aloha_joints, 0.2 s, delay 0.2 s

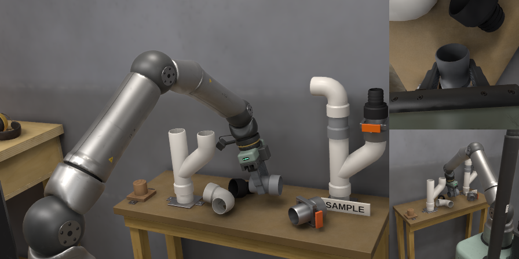R joints 14 46 5 80 -23 51 -94, 651 -171 819, 3 -25 -97, 99 13 0, 49. Torso joints 431. Base. Camera -580 -723 1431, 81 50 -30, 49 -86 -11
[0.248, 0.811, 0.094, 1.391, -0.400, 0.898, -1.638, 0.44, 0.431, 0.000, 0.000, 0.000]

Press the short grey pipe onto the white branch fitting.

[0.443, 0.728, 0.310, 1.260, -0.099, 1.188, -1.838, 0.35, 0.431, 0.000, 0.000, 0.000]
